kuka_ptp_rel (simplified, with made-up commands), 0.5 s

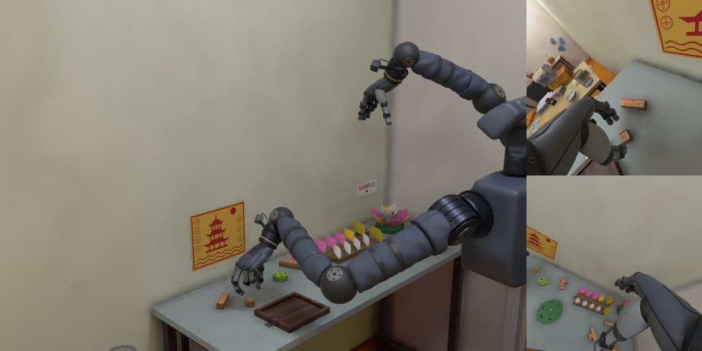R joints 144 -12 -88 50 -76 100 -117, 451 141 1220, 0 0 -100, 100 0 0, 96, tips 15 -12 123, 21 106 124, 4 106 125, -13 107 122, -28 104 102. L joints 30 59 -15 91 23 -108 86, 491 577 760, 0 0 -100, -3 -100 0, 43, tips 15 -18 125, 24 -76 125, 7 -76 125, -10 -40 66, -22 -39 59. Torso joints 518. Base. Camera -834 1361 1509, 82 -52 -26, -54 -84 -2

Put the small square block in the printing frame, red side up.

R: PTP_REL {A1 -0.01, A2 -0.08, A3 -0.01, A4 -0.12, A5 -0.01, A6 0.01, A7 -0.05}
L: PTP_REL {A1 -2.03, A2 -0.24, A3 0.32, A4 -0.35, A5 -0.29, A6 1.75, A7 0.82}
L: GRIP(33.1)
L: SET_thumb({thumb_x -0.2, thumb_y -6.2, thumb_z 0.2})
L: SET_index({index_x 0.0, index_y 5.1, index_z 0.0})
L: SET_middle({middle_x -0.1, middle_y 5.0, middle_z 0.0})
